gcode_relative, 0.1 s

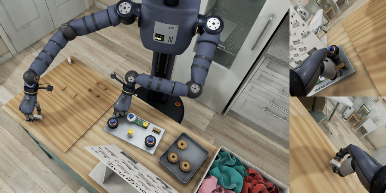R 612 -573 36, 0 0 -100, 100 -3 0, 24, tips 15 27 124, 23 66 125, 6 66 125, -10 40 66, -22 39 60. L 478 -149 40, 0 0 -100, -97 24 0, 20, tips 15 -29 124, 23 -64 125, 6 -63 125, -10 -40 66, -21 -39 60. Base. Camera 1061 75 1075, -57 -9 -82, -23 97 5

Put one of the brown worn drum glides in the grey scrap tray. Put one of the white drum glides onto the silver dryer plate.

T1 G91 G1 X0.1 Y-0.1 Z-1.5 A0.0 B0.0 C0.0 S15.8
T1 M100 (thumb) 0.0 1.0 0.0
T1 M100 (index) 0.0 -1.1 0.0
T1 M100 (middle) 0.0 -1.1 0.0
T2 G91 G1 X-0.3 Y-0.5 Z-0.3 A0.0 B0.0 C0.0 S12.0
T2 M100 (middle) 0.0 1.1 0.1
